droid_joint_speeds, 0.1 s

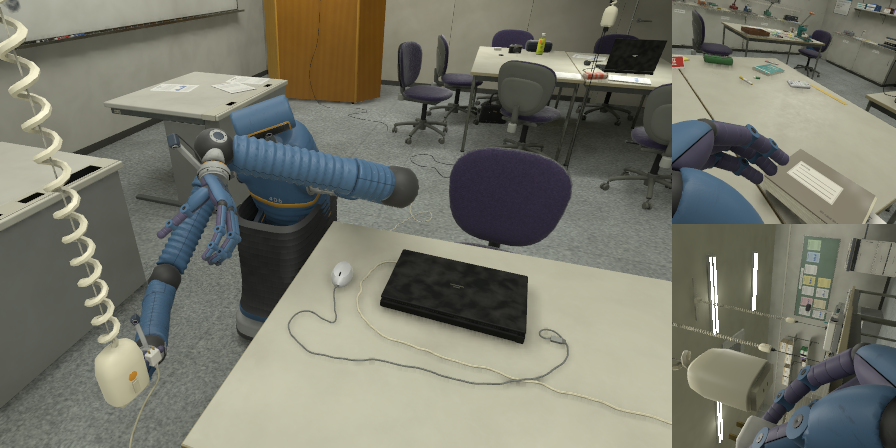R joints 78 6 -41 70 33 13 119, 1030 129 774, 11 77 63, 99 -13 0, 13, tips 22 22 145, 21 63 143, 7 37 66, -9 36 58. L joints 143 38 -88 89 -131 92 -42, 986 235 1072, 79 -22 -57, -26 -96 0, 116, tips 15 24 140, 23 -109 142, 6 -110 142, -10 -109 137. Torso joints 34. Camera 1554 717 1525, -82 -27 -51, -32 95 1

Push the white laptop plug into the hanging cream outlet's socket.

[0.12, -0.02, -0.09, -0.18, 0.00, -0.19, 0.00, 1.00, 0.001, -0.017, 0.001, -0.003, 0.021, 0.013, 0.000, 0.000, 0.000, 0.000, 0.000, 0.000, -0.11, -0.06, -0.04, -0.03, -0.08, -0.06, 0.09, 0.15, 0.000, -0.023, 0.011, 0.000, 0.037, 0.000, 0.000, 0.036, 0.000, 0.000, 0.035, 0.000, 0.000]
